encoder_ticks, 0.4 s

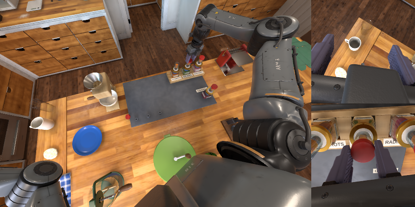R joints 103 63 -123 64 -73 15 -74, 492 -600 1093, 0 0 -100, -26 -97 0, 38. L joints 63 10 22 83 10 -104 -33, 686 471 1423, 71 0 -70, 0 -100 0, 94. Torso joints 583. Base. Head -39 69. Camera 204 -36 1690, 28 -23 -93, -63 -77 0
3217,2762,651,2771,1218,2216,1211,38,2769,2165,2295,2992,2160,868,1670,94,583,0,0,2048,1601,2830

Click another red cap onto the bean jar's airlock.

3201,2771,652,2783,1232,2209,1218,29,2768,2166,2295,2993,2159,866,1670,94,582,0,0,2048,1601,2830
